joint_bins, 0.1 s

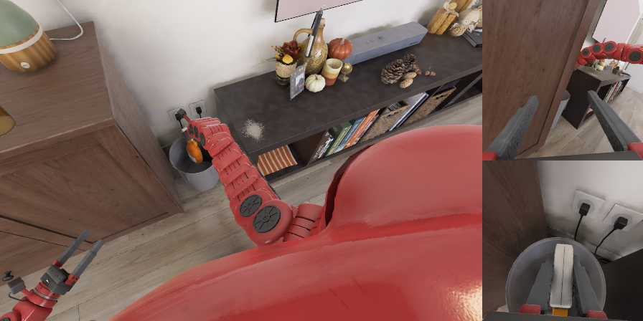R joints -32 15 16 7 -144 14 -23, 777 -47 382, 59 22 -78, 34 -94 0, 24. L joints 48 5 17 14 114 -38 100, 432 324 497, 65 -76 -7, -67 -61 41, 80. Torso joints 330. Camera 144 -26 1179, 45 -20 -87, -41 -91 0

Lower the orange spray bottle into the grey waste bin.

127 128 128 128 129 128 128 57 128 128 128 128 128 128 128 255 121
